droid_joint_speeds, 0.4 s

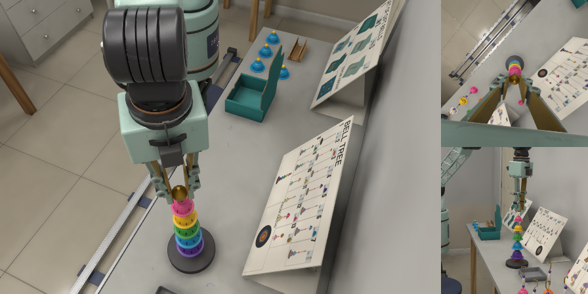R joints 64 52 46 0 83 -11, 468 -909 349, 0 1 -100, 80 60 0, 28. Torso joints 94. Base. Camera 679 -1186 935, -24 55 -80, 92 39 -1

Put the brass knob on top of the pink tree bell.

[-0.01, 0.06, -0.12, 0.00, 0.06, -0.24, 0.92, 0.000, 0.000, 0.000, 0.000]
